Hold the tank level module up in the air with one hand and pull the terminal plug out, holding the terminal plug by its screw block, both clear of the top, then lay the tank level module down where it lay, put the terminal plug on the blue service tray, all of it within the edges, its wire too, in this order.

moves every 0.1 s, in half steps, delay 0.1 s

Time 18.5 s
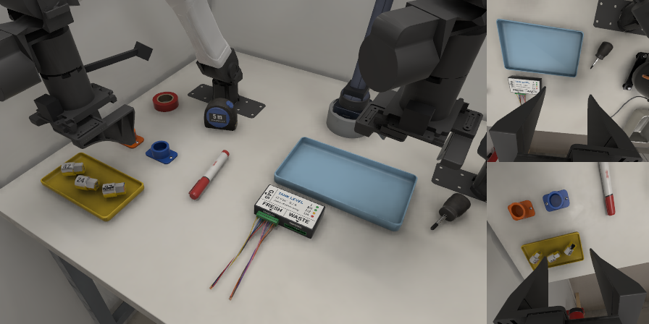C543 R444599375500600499585500447075 L559587353500600501585501447075

hold
R504500500 L498502500500502502500
R508500501500502498500 L496504498498506504500
R518498504500504498500 L490510497499516506500
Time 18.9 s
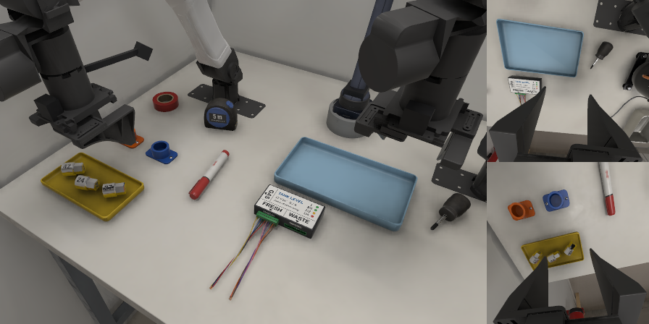C543 R445599375500600499585500447075 L559587353499600501585501447075

R530498503500506496500 L482516496497526512500
R545498506501508494500 L473524495496538518500
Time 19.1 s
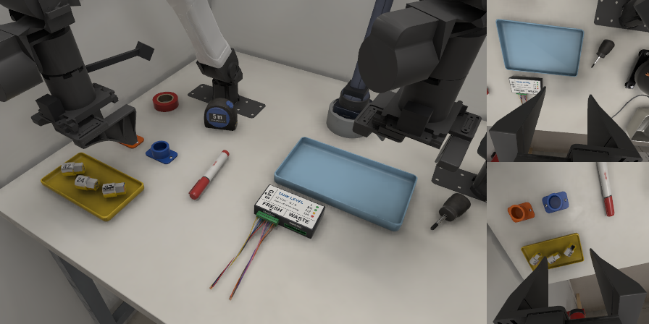C543 R446599375501600499584499446075 L558588353498600500582502444075

R557498507501510492500 L467532493494548523500
R565496508501512490500 L463536491493556527500
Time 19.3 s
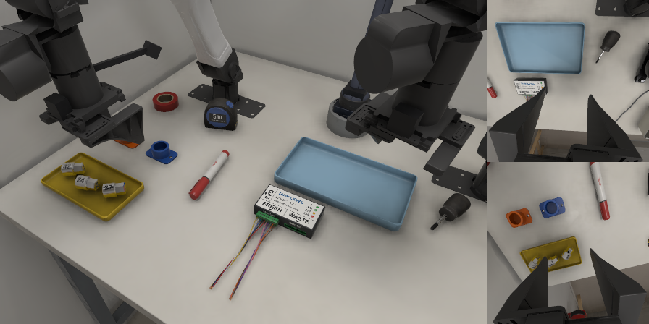C543 R450599376503600500583498444075 L556590352492600499576506435075

R569496507501514490500 L461536492493558529500
R571498507501514490500 L459536492493560529500
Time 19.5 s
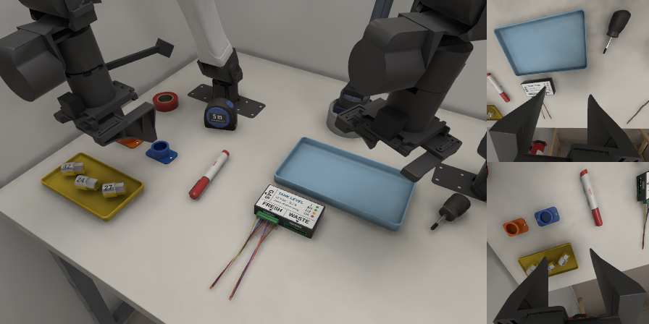C543 R458599377507600500580495440075 L552594351481598499558511419075

R571498507501514490500 L459538492493560529500
R571496507501514490500 L459538492493560529500
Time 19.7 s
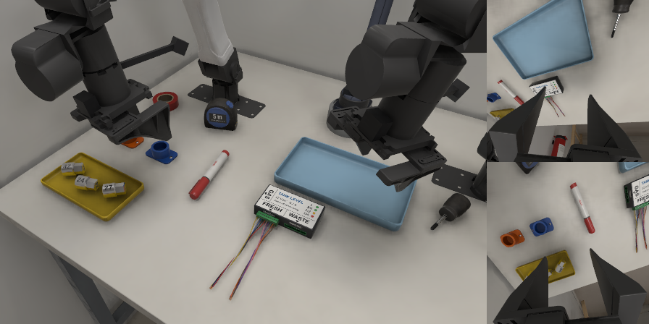C543 R463599377509600500578493438075 L549597351474597501545513412075

R573496507501514490500 L457538494493562529500
R571496507501512490500 L457536494493562529500
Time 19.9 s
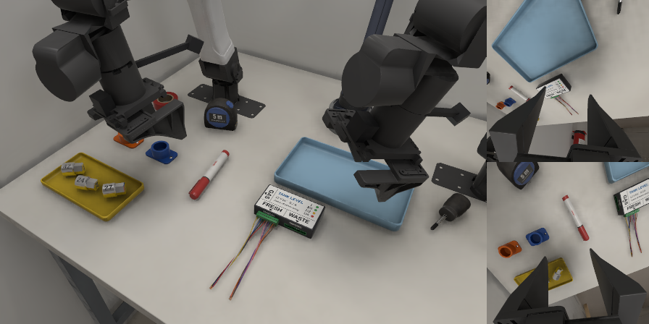C543 R469598378512599500575491434075 L545601350466594504526514404075

R571496507499512490500 L459536492493560529500
R571496507499514490500 L461536492493558529500
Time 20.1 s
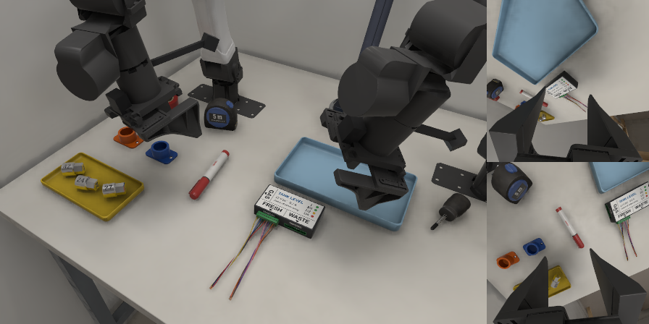C543 R476598379516599500572489431075 L541604349459591510505513401075

R569496507501514490500 L461534494493558529500
R563496508501512492500 L465532495493554527500
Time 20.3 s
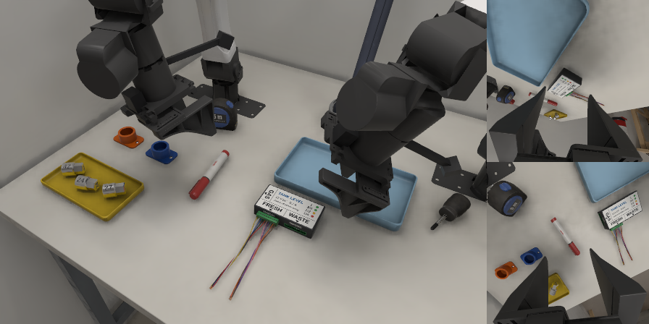C543 R483598379519598499568486428075 L537607348453587516485510402075

R553496507501510492500 L472528497494546523500
R539496504 L480522496496534516500
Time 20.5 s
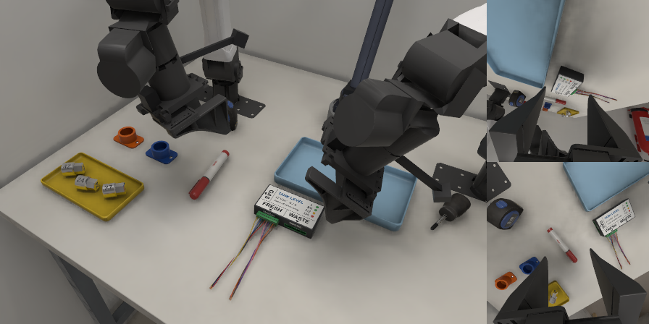C543 R489597380522598499565485425075 L534610348449583523466505406075

R526498502500504496500 L486514497497522510500
R516498500 L492508499499512506500
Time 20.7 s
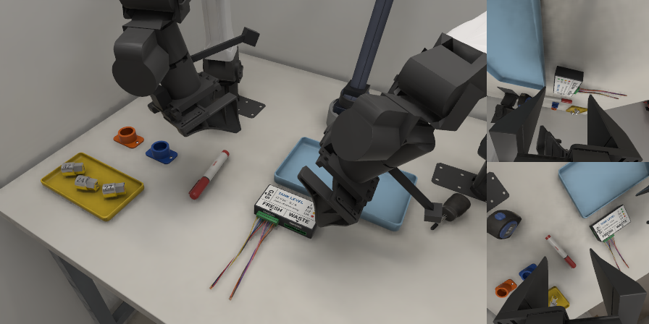C543 R493597381524597498562483424075 L531613347447580529454501411075

hold
R502500500
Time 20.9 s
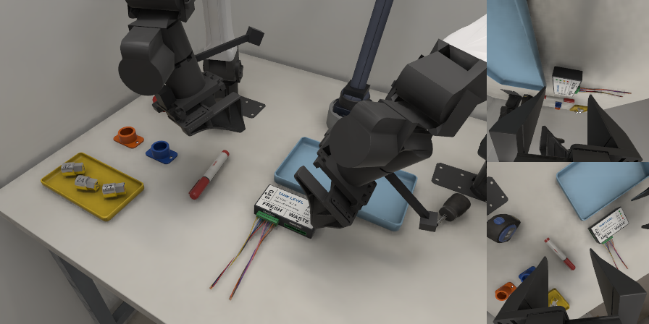C543 R495597381524597498562483423075 L531613347446579530451500413075

hold
hold
L498504502
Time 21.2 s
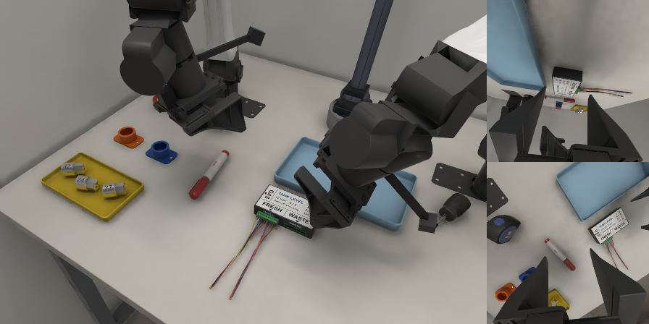C543 R495597381524597498562483423075 L531614347446579530451500413075

L493508507500498500500
L487514509500496502500
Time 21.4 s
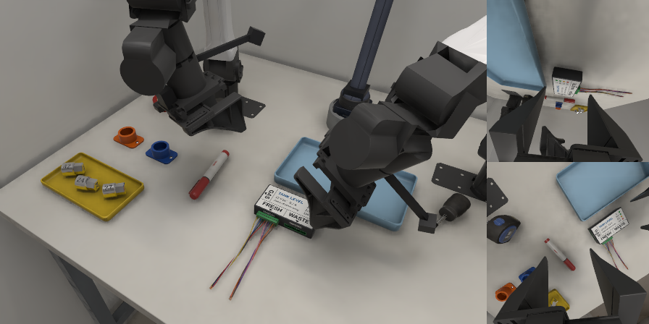C543 R495597381524597498562483423075 L531614348447579530451500413075

L479522516502492504500
L481530516502492504500
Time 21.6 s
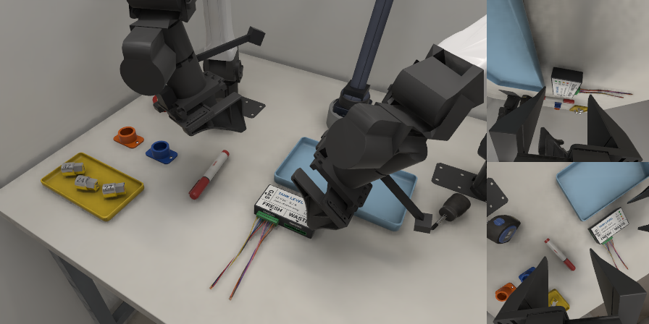C543 R495597381524597498562483423075 L529616349445578529453500412075

L485534511500494502500
L490536505
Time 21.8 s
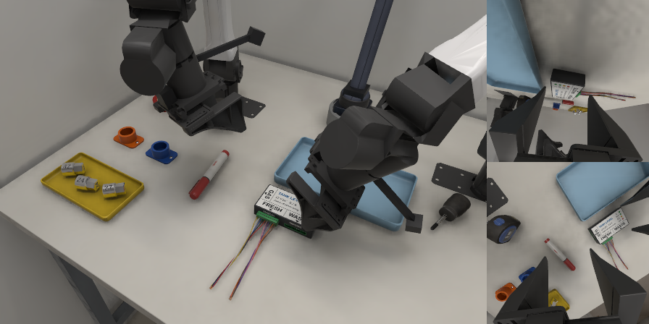C543 R495597381524597498562483423075 L527618350444578529454500411075

L496536502
L500530502
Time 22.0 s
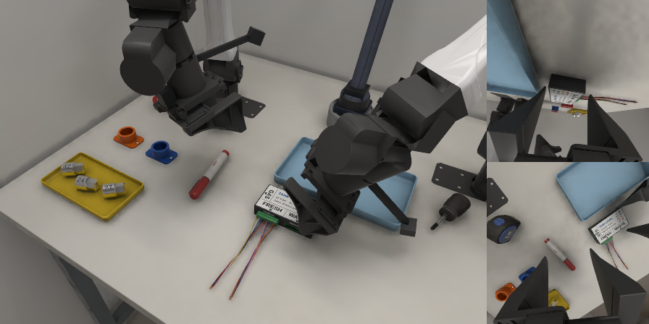C543 R495597381524597498562483423075 L527622351444578528455499411075

L500522500500498500460
L500512500500498500460
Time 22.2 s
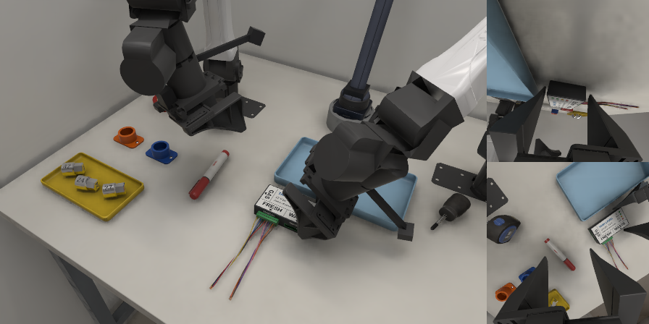C543 R495597381524597498562483423075 L527624351444578528455500411075

L500506500500500500460
L500504500500500500490
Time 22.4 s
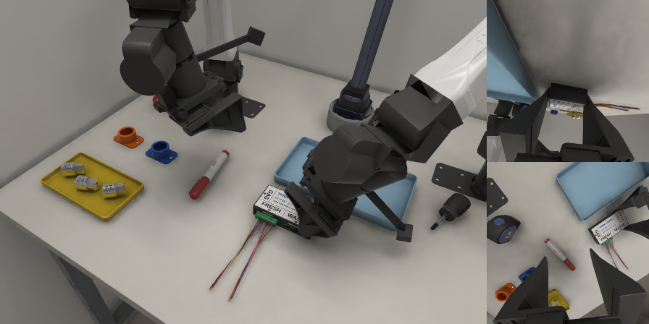C543 R495597381524597498562483423075 L527625351443577528455500411060

R500500498500502500496 L500504500500500500490
R502498496 L500502500500500500490
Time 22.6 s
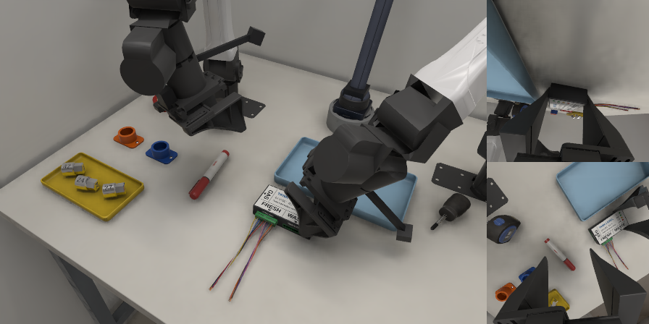C543 R495597381524597498562483423075 L526625351443577528455500410060

R505498493500500500493 L502496500498502500500
R509498489 L502484500496504498500
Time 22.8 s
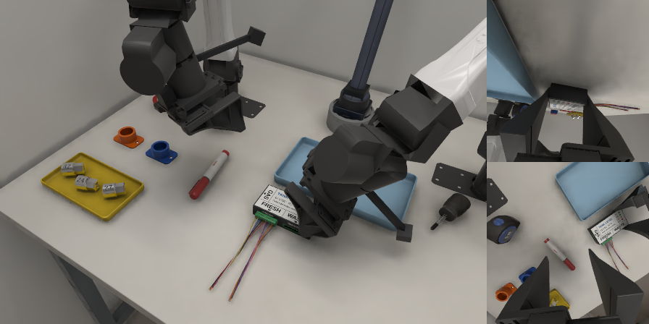C543 R495597381524597498561483423066 L526625351443577528455500411060

R514498483500500500496 L502468502494508501500
R520498476 L498452504490512503500
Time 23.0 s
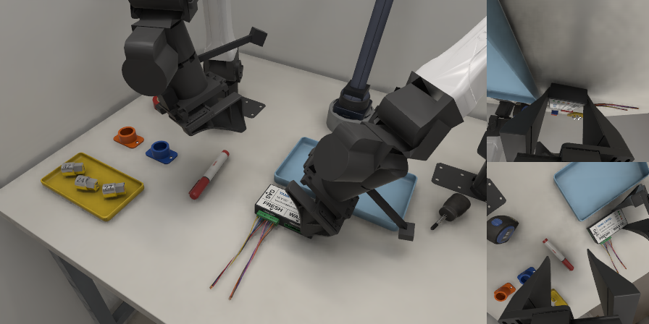C543 R496596379524597498562483423062 L527623351445579528453499411060

R523496472500500500496 L497444506486520503500
R525496469 L495442509480528504500
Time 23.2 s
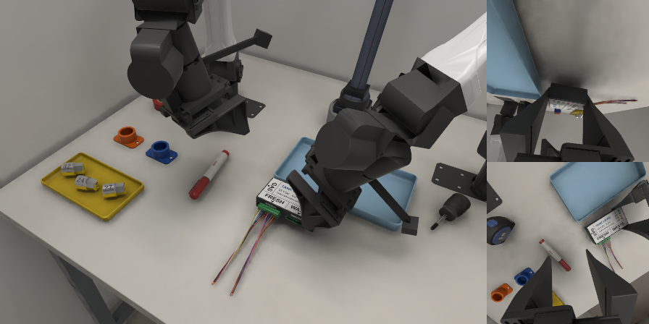C543 R498596377524597498562483423058 L527619351445579527450496413060

R525496467500500500496 L495440509474536504500
R525496467 L495442511470538505500
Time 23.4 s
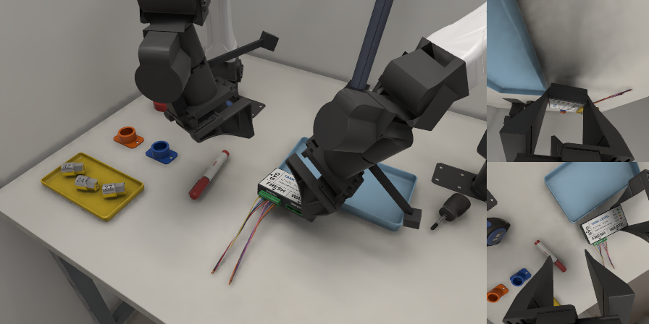C543 R501596373524597498562483423054 L527613352448581527440488421060

R527496467 L495446511470540505500
R525496469 L495454511474536504500
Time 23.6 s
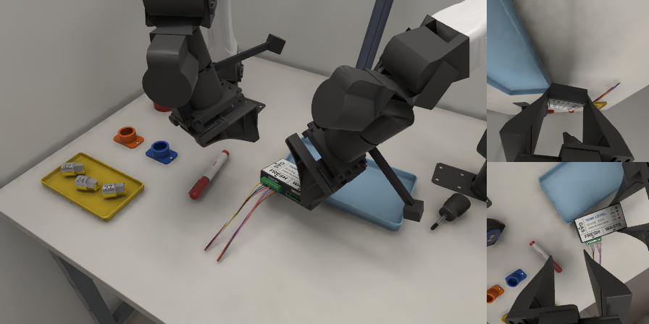C543 R503595370524597498562483423054 L527608353451584525431480431060

R524498474 L495462509480528506500
R518498480 L494472505486520505500
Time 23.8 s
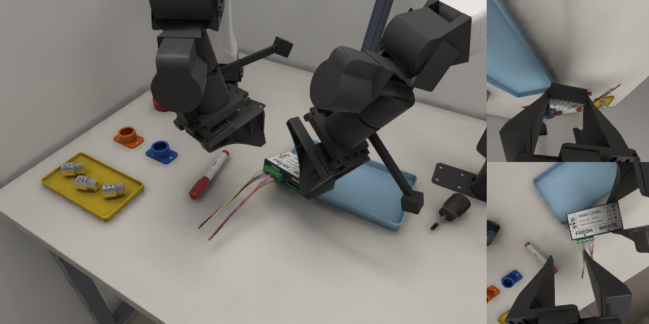C543 R505595368524597498562483423054 L527605354453585524425476438060

R511498487
R505500493 L496490500
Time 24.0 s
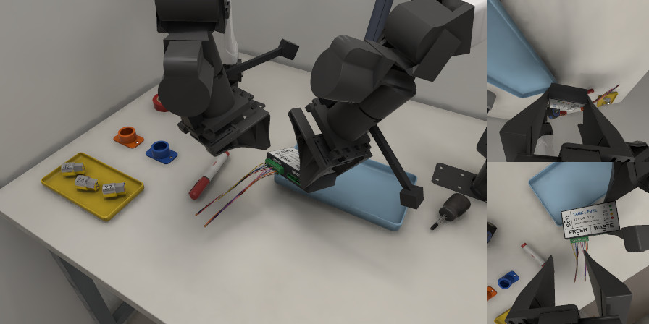C543 R506595366524597498562483423054 L527603354453585524422473443060

R502500496
hold
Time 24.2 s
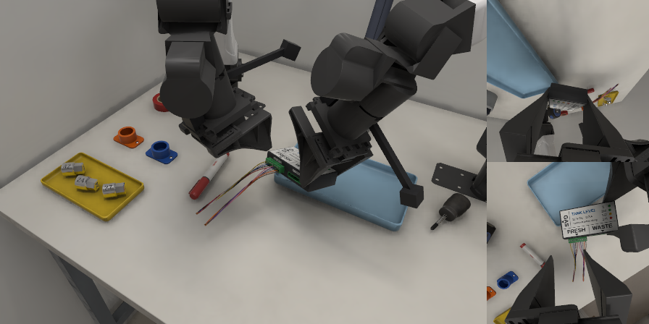C543 R507595365524597498562483423054 L527603354454585524422473444060

R500500500 L494496501
hold
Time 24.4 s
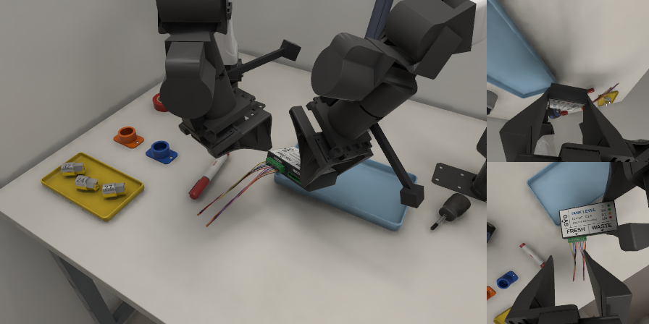C543 R507595365524597498562483423054 L527603354454585524422473444060

hold
hold
R504506498500502500500
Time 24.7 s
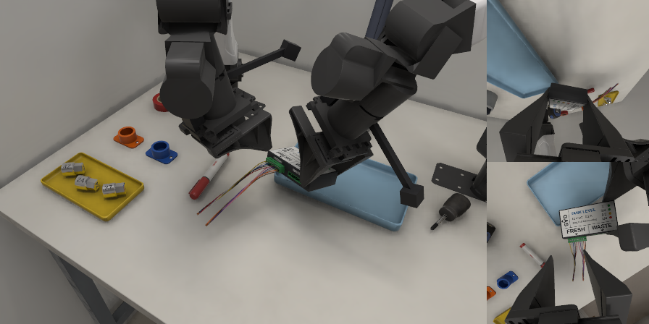C543 R507595365524597498562483423054 L527603355454585524422473444060

R509510493498502498500
R517518488496504498500
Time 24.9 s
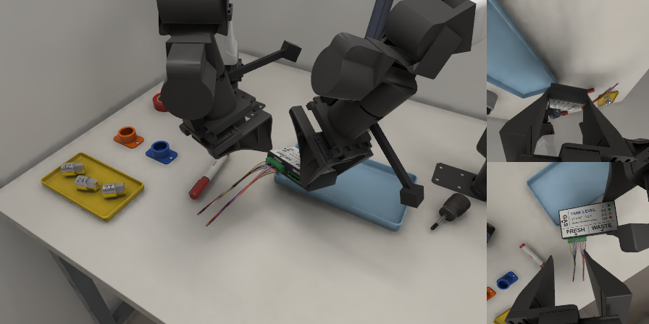C543 R508596365525597497561482423054 L527603355454585524422473444060

R525526484494504497500
R527530483494506497500
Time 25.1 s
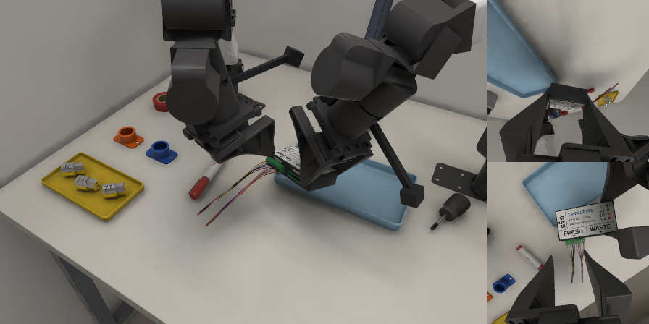C543 R509597364525597496560481422054 L527603355454585524422473444060

R523530484
R517530488
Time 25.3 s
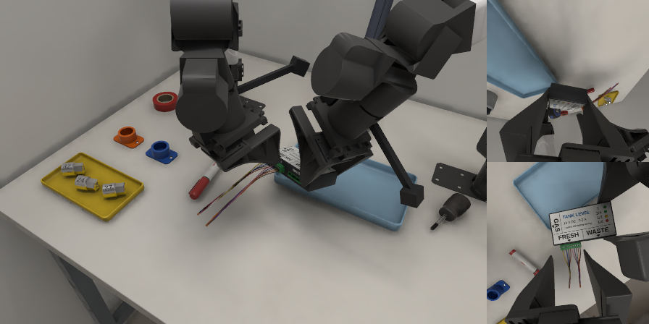C543 R512601362526596493558479422054 L527603355454585524422473444060

R511528493
R508522497
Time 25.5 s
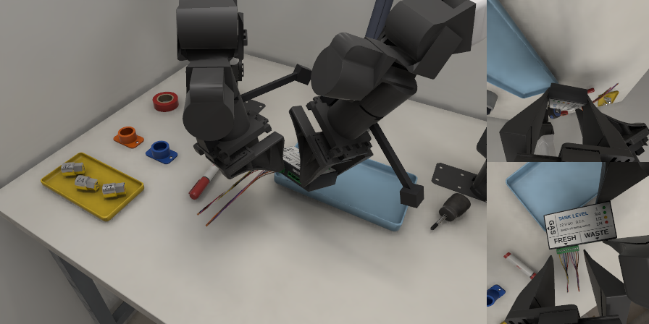C543 R513603361526596493558479422054 L527603355454585524422473444060

R504514498
R502508500
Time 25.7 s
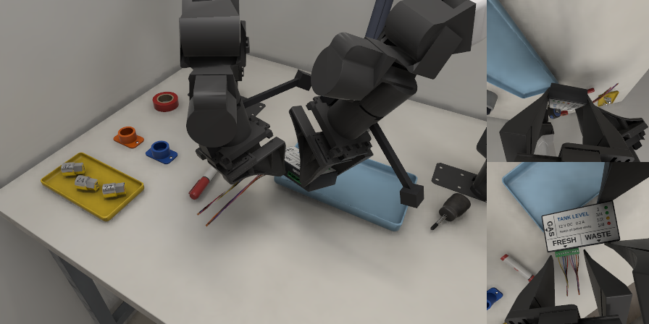C543 R513605361526596493558479422054 L527603355454585524422473444060

R502504500
hold
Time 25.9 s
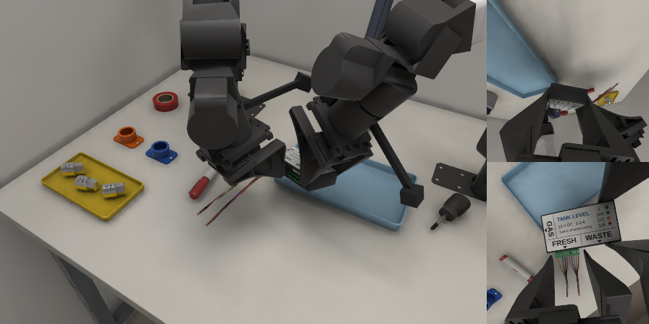C543 R513606361526596493558479422054 L527603355454585524422473444060

hold
R504502500498502500495
R506502501498502500460
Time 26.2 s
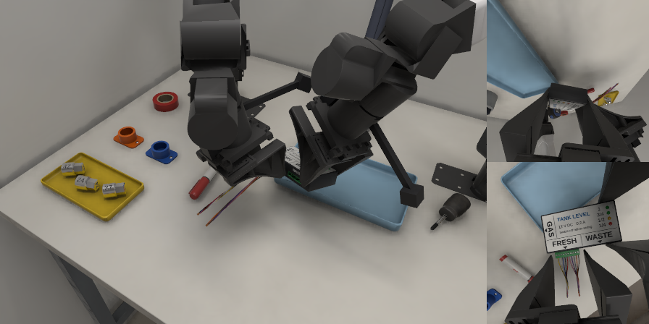C543 R513606361526596493558479422054 L527603355454585524422473444060

R504502502500500500460
R502500502500500500490
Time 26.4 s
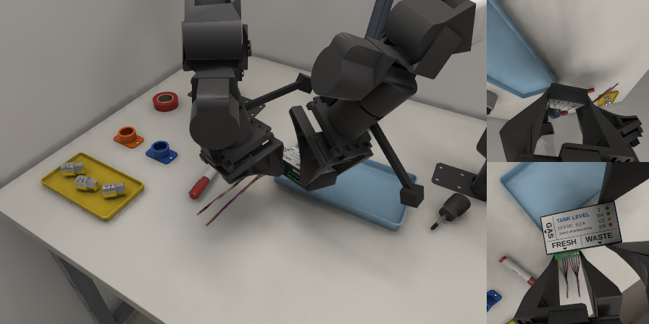C543 R514606361526596492558478421038 L528603355454585524422473444060

R502500500500500500490
R500500500500500500490 L494496501498502502500
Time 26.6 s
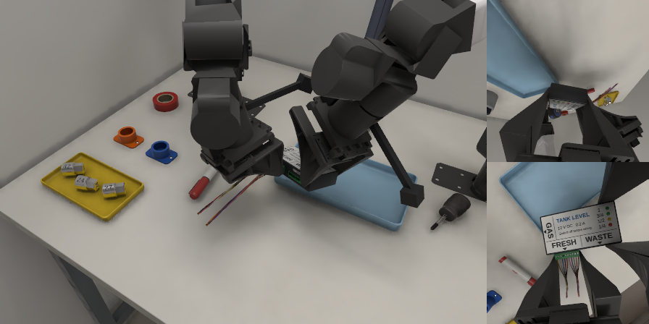C543 R514606361526596492558478421038 L528603355454585524422474444060

R495500494498502500500 L505500506502502498500
R491500487494504503500 L517504512505504493500
R486502477489506507500 L537514525511506485500
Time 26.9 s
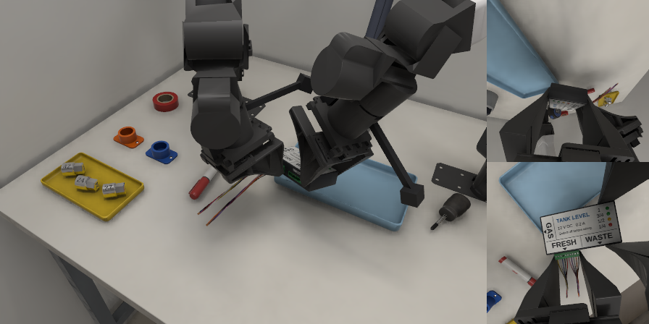C543 R514606361526596492557478421038 L528603355454586524422474444060

R479502468485510509500 L554522535514508477500
R474500462481516508500 L564524538517506470500
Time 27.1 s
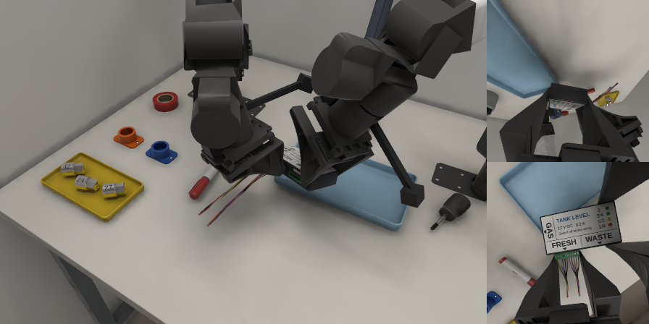C543 R513606361525596491556478420038 L528603355455586525421475445060

R472500456478524506500 L570526542519506468500
R473500452476528504500 L574526543519506466500
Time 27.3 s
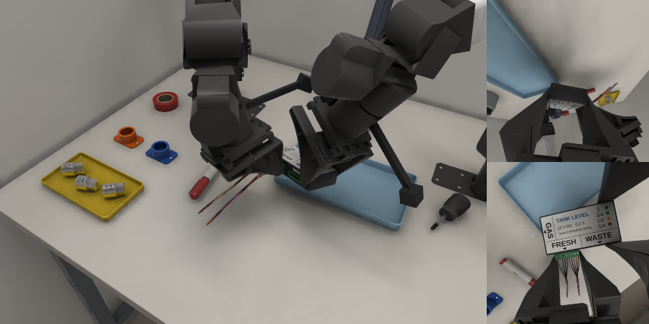C543 R513606361526596490554477419038 L528603356455586525421475445060

R473500450476526506500 L578528543521506464500
R473498448477514512500 L580526543
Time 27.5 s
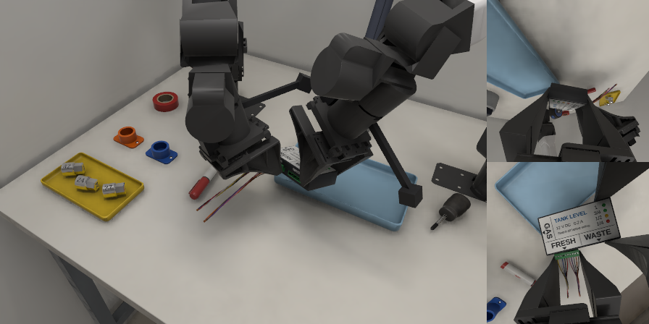C543 R512606361527595487548475416038 L528604356456586526420475446060

R473500446480500518500 L583526544520504462500
R473500446482488522500 L585528544
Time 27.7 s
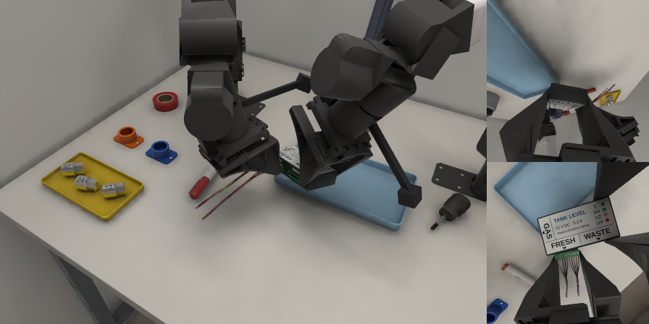C543 R512606361527596487548475416038 L528604356455586526420475445060

R473502448484478526500 L585528544520506462500
R473502450485472530500 L587528546520508462500
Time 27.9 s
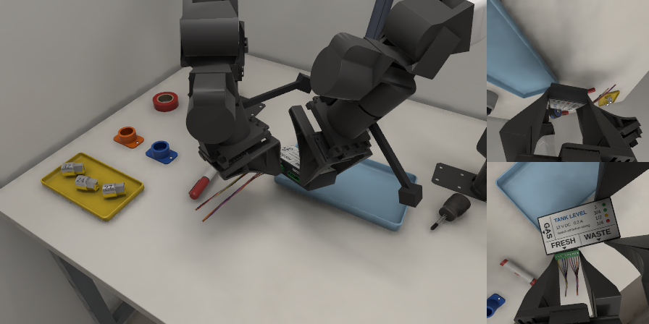C543 R512606361525596490554478419038 L528604356455586525421475444060

R474504454485472530500
R472504454484482524500 L587528544520510460500
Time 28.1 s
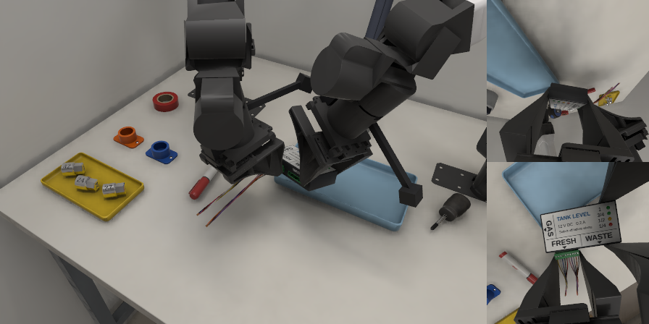C543 R512606360521598494564481425038 L528604356455586526421475444060

R472504454482496518500
R472504454479514510500 L587526544
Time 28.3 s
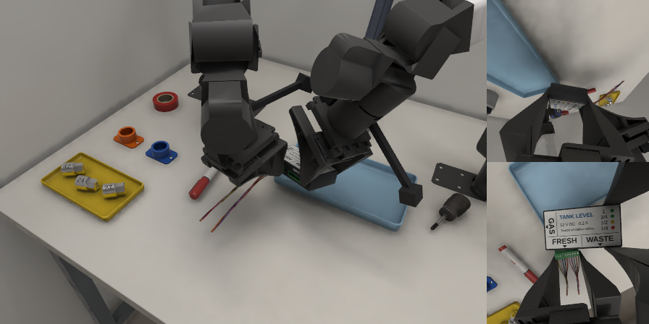C543 R512606360519598496568483429038 L528604356456586526421476444060

R474504454474526504500
R474504454474532502500
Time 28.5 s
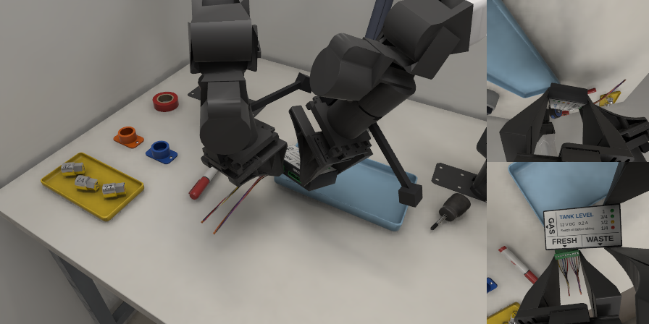C543 R512606360521598495566482427038 L529604356456586526420476445060

R473502452474528504500
R478502460480518506500
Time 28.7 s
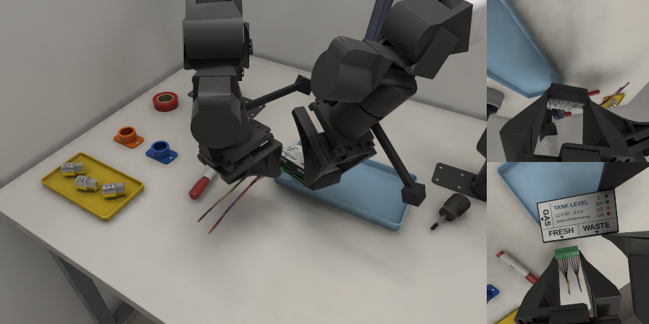C543 R511606358521597487558477422038 L533605358463588529418483445060

hold
hold
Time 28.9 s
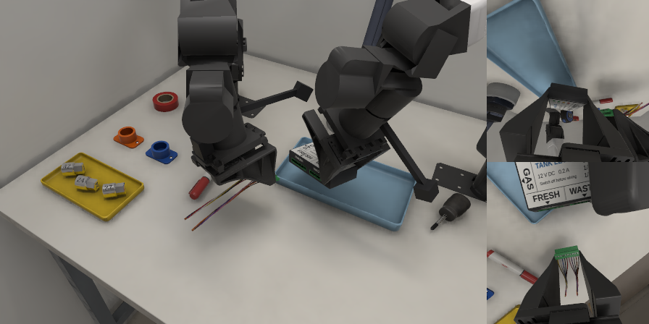C543 R510606355520596482555473421038 L538607361470590532417492445060

hold
hold
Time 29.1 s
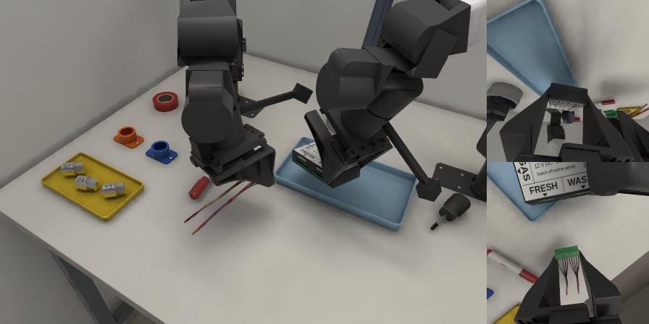C543 R509606355519596481555474420038 L539607361471590533417493445060

hold
hold
